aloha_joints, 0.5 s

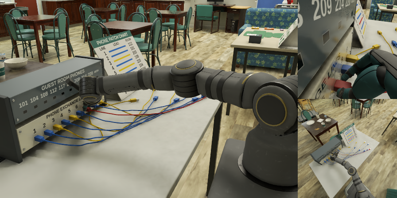R joints 33 91 74 47 47 -67 -37, 715 -198 881, 64 -8 -77, -14 -99 -1, 6, tips 8 26 104, 13 52 105, 6 38 52. Torso joints 571. Base. Camera 114 560 1312, 38 -84 -39, -91 -41 0
[0.577, 1.585, 1.283, 0.828, 0.818, -1.169, -0.647, 0.08, 0.008, 0.026, 0.104, 0.013, 0.052, 0.105, 0.006, 0.038, 0.052, 0.571, 0.000, 0.000, 0.000]

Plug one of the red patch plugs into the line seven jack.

[0.843, 1.456, 1.329, 1.294, 0.818, -1.328, -0.551, 0.17, 0.011, 0.021, 0.104, 0.013, 0.057, 0.105, 0.005, 0.037, 0.058, 0.570, 0.000, 0.000, -0.001]
